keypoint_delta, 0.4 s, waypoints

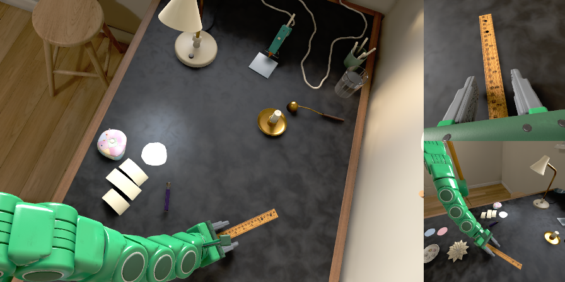R 160 985 127, 68 67 30, 41 0 -91, 48. Camera 1009, 11 92 37, 99 -12 0

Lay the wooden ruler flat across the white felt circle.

R500508500
